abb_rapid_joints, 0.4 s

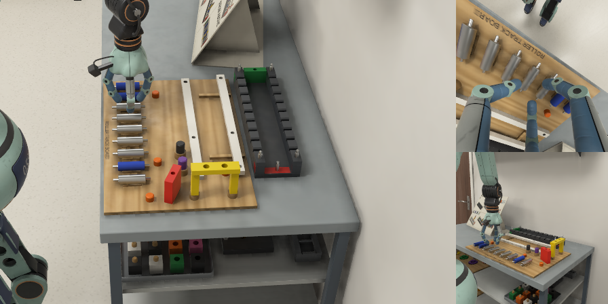R joints -23 24 130 -4 22 -66, 336 147 925, 0 0 -100, -6 100 0, 41, tips 0 -28 146, 24 14 147, -25 14 146. Torso joints 320. Base. Camera 340 -1303 1951, 13 77 -63, 99 -11 6
MoveAbsJ [-23.3,23.9,130.2,-4.4,22.2,-65.9], vmax, fine, tool0;
g_MoveTo 40.6;
Set_thumb [0.0,-28.4,146.3];
Set_index [24.3,14.0,146.7];
Set_middle [-24.7,14.1,146.4];
Set_torso [320.0];
Set_base [0.0,0.0,0.0];

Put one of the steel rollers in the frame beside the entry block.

MoveAbsJ [-23.3,25.5,130.7,-5.0,20.4,-65.3], vmax, fine, tool0;
g_MoveTo 40.5;
Set_thumb [0.0,-28.3,146.3];
Set_index [25.0,13.8,146.9];
Set_middle [-24.9,14.2,146.5];
Set_base [0.0,-0.1,0.0];
